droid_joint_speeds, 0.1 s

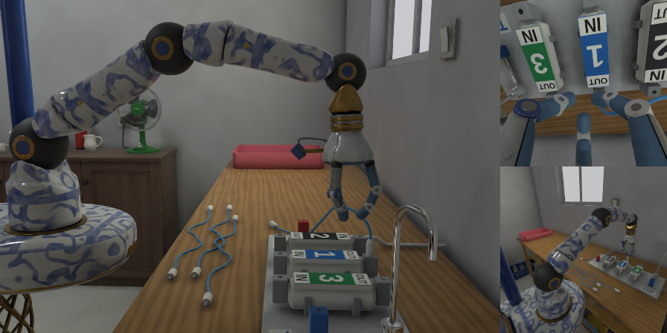R joints 6 51 4 54 -8 72 -53, 677 -69 158, 5 -9 -99, 62 78 -4, 23, tips 0 -19 147, 17 10 147, -17 10 147. Torso joints 513. Base. Camera 548 -875 384, -7 98 -17, 100 7 -1

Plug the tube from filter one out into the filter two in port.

[-0.34, -0.01, -0.18, -0.10, 0.10, 0.59, 1.11, 0.84, 0.000, 0.000, 0.000, 0.000, 0.000, 0.000, 0.000, 0.000, 0.000, 0.000, 0.000, 0.000, 0.00]
